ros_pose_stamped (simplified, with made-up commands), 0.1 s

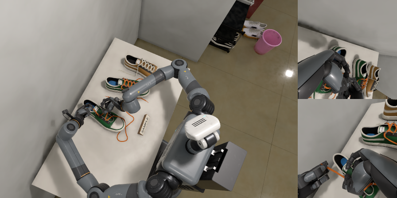R 552 -5 149, 48 74 -47, 52 -67 -53, 4, tips 17 32 108, 25 60 109, 6 44 75, -13 40 66. L 603 13 185, -31 -94 -13, -53 5 85, 0, tips 17 -41 107, 24 -50 108, 6 -45 64, -14 -43 56. Base. Camera 238 274 1452, 8 -35 -93, -86 -50 11
right_pose: {position: {x: 0.5516, y: -0.0048, z: 0.1495}, orientation: {x: -0.844, y: -0.153, z: -0.350, w: 0.377}}
right_gripper: {position: 0.0036}
right_thumb: {thumb_x: 0.0167, thumb_y: 0.0320, thumb_z: 0.1077}
right_index: {index_x: 0.0252, index_y: 0.0604, index_z: 0.1092}
right_middle: {middle_x: 0.0056, middle_y: 0.0438, middle_z: 0.0750}
right_ring: {ring_x: -0.0131, ring_y: 0.0402, ring_z: 0.0665}
left_pose: {position: {x: 0.6029, y: 0.0134, z: 0.1852}, orientation: {x: 0.684, y: -0.313, z: 0.075, w: 0.654}}
left_gripper: {position: 0.0000}
left_thumb: {thumb_x: 0.0169, thumb_y: -0.0405, thumb_z: 0.1073}
left_index: {index_x: 0.0242, index_y: -0.0495, index_z: 0.1083}
left_middle: {middle_x: 0.0056, middle_y: -0.0453, middle_z: 0.0636}
left_ring: {ring_x: -0.0135, ring_y: -0.0426, ring_z: 0.0561}
base: {forward: 0.0000, left: 0.0000, turn_left: 0.000}

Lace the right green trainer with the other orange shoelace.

right_pose: {position: {x: 0.5591, y: -0.0030, z: 0.1549}, orientation: {x: -0.824, y: -0.046, z: -0.371, w: 0.425}}
right_gripper: {position: 0.0032}
right_thumb: {thumb_x: 0.0167, thumb_y: 0.0325, thumb_z: 0.1069}
right_index: {index_x: 0.0254, index_y: 0.0606, index_z: 0.1093}
right_middle: {middle_x: 0.0056, middle_y: 0.0438, middle_z: 0.0751}
right_ring: {ring_x: -0.0133, ring_y: 0.0405, ring_z: 0.0662}
left_pose: {position: {x: 0.6031, y: 0.0137, z: 0.1848}, orientation: {x: 0.684, y: -0.313, z: 0.075, w: 0.654}}
left_thumb: {thumb_x: 0.0182, thumb_y: -0.0450, thumb_z: 0.1052}
left_index: {index_x: 0.0242, index_y: -0.0450, index_z: 0.1054}
left_middle: {middle_x: 0.0056, middle_y: -0.0454, middle_z: 0.0636}
left_ring: {ring_x: -0.0134, ring_y: -0.0424, ring_z: 0.0564}
